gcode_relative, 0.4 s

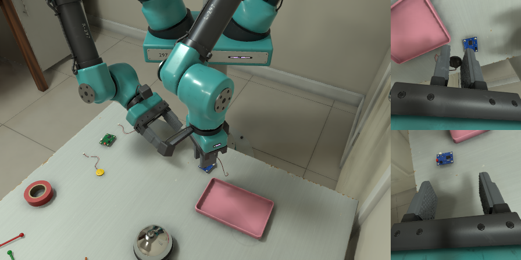R 622 -82 73, 52 72 -47, 81 -59 -1, 63. L 713 19 98, 1 -1 -100, -87 -50 0, 19. Camera 1184 35 666, -70 -6 -71, -7 100 -1

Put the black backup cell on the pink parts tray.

T2 G91 G1 X1.4 Y3.8 Z8.2 A0.0 B0.0 C0.0 S13.8
